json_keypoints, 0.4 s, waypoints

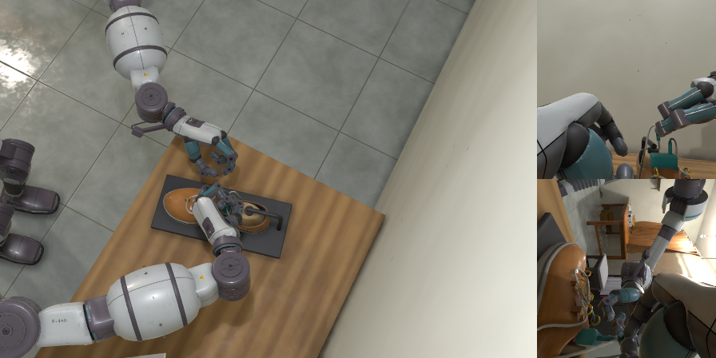R 821 -30 154, 27 81 -52, -89 42 19, 0, tips 25 47 133, 27 67 136, 9 56 79. L 790 25 112, 55 -62 -56, -79 -17 -59, 3, tips 24 -41 133, 27 -75 135, 9 -54 93. Base. Camera 935 -516 1613, -2 35 -94, 98 19 5
{"right": {"points": [789.1, -126.8, 216.8, 829.9, -33.9, 152.0, 812.1, -25.6, 155.9], "thumb": [24.5, 47.3, 133.2], "index": [27.5, 67.0, 135.6], "middle": [9.0, 55.5, 78.6]}, "left": {"points": [724.3, 99.9, 179.5, 781.0, 23.4, 105.6, 799.3, 27.3, 119.2], "thumb": [23.9, -40.9, 132.8], "index": [26.6, -74.9, 135.2], "middle": [8.8, -54.1, 92.7]}, "base": [0.0, 0.0, 0.000]}

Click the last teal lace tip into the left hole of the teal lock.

{"right": {"points": [792.2, -131.0, 208.4, 830.3, -32.6, 150.4, 811.8, -25.7, 153.4], "thumb": [25.3, 50.6, 132.0], "index": [27.9, 63.1, 132.9], "middle": [9.0, 55.6, 79.4]}, "left": {"points": [724.3, 99.9, 179.5, 781.2, 23.5, 105.7, 799.2, 27.3, 119.1], "thumb": [24.0, -41.0, 132.8], "index": [26.8, -74.5, 135.2], "middle": [8.8, -54.0, 92.2]}, "base": [0.0, -0.1, 0.000]}
